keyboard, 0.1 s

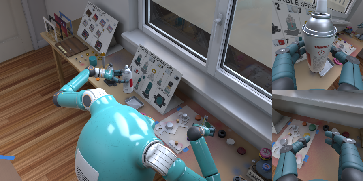R 360 1366 1185, 41 60 69, 86 -1 -51, 39, tips 0 -29 145, 12 27 146, -12 28 146. L -76 1384 1628, 97 24 -1, 3 -17 -98, 59, tips 0 39 145, 12 -36 146, -12 -37 147. Base. Camera 1562, -1 68 74, 100 1 0

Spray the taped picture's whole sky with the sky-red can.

L> d16 r10 s13 k3 e3 l1 x15
